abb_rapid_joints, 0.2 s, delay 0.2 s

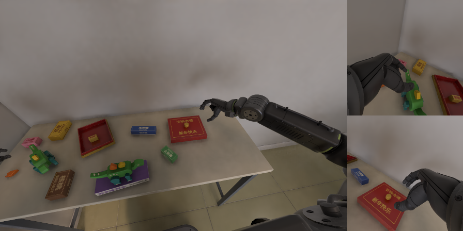R joints 27 74 -31 120 64 -37 41, 513 -250 188, 21 42 -88, 95 12 29, 53, tips 12 6 105, 20 72 106, 6 72 105, -8 34 55, -18 33 50. L joints -9 54 31 89 76 -51 40, 499 544 155, 53 -58 -62, -71 -70 5, 20, tips 13 -16 104, 13 -62 105, 5 -36 62, -8 -34 54, -18 -33 48. Torso joints 762. Base. Camera 132 -17 586, 70 -15 -70, -21 -98 0
T_ROB_R: MoveAbsJ [26.7,74.4,-30.6,120.4,64.3,-37.4,40.7], vmax, fine, tool0;
T_ROB_R: g_MoveTo 52.9;
T_ROB_R: Set_thumb [12.5,6.5,104.5];
T_ROB_R: Set_index [19.6,71.9,105.5];
T_ROB_R: Set_middle [5.8,72.0,105.1];
T_ROB_R: Set_ring [-8.5,33.7,55.3];
T_ROB_R: Set_little [-17.7,32.6,49.7];
T_ROB_L: MoveAbsJ [-9.4,54.2,30.8,89.1,76.4,-51.2,40.0], vmax, fine, tool0;
T_ROB_L: g_MoveTo 20.1;
T_ROB_L: Set_thumb [12.8,-16.4,104.4];
T_ROB_L: Set_index [13.1,-61.9,105.3];
T_ROB_L: Set_middle [4.9,-36.3,61.7];
T_ROB_L: Set_ring [-7.8,-33.6,53.9];
T_ROB_L: Set_little [-18.2,-33.1,48.4];
Set_torso [761.6];
Set_base [0.0,0.0,0.0];

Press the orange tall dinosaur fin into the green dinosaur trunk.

T_ROB_R: MoveAbsJ [26.7,74.3,-30.6,120.3,64.3,-37.4,40.7], vmax, fine, tool0;
T_ROB_R: g_MoveTo 52.5;
T_ROB_R: Set_thumb [12.5,6.3,104.5];
T_ROB_R: Set_index [19.6,71.8,105.5];
T_ROB_R: Set_middle [5.8,71.8,105.1];
T_ROB_R: Set_little [-18.2,32.6,48.9];
T_ROB_L: MoveAbsJ [2.4,69.9,4.4,81.9,53.0,-59.4,53.3], vmax, fine, tool0;
T_ROB_L: g_MoveTo 19.9;
T_ROB_L: Set_thumb [12.5,-16.3,104.4];
T_ROB_L: Set_index [13.1,-61.7,105.2];
T_ROB_L: Set_middle [4.8,-36.4,61.7];
T_ROB_L: Set_ring [-8.8,-33.5,55.5];
T_ROB_L: Set_little [-18.2,-33.1,49.7];
